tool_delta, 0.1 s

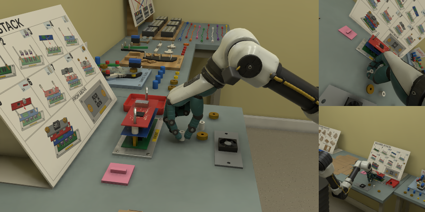R 62 348 656, 0 100 0, -99 0 16, 5, tips 16 36 124, 24 54 125, 6 57 126, -10 40 61, -21 40 55. Base. Camera 372, 1 40 92, 100 -3 0

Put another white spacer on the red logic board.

R500500487500500500495t499508498i499496499m500494498r500500498l500500498 B500500500
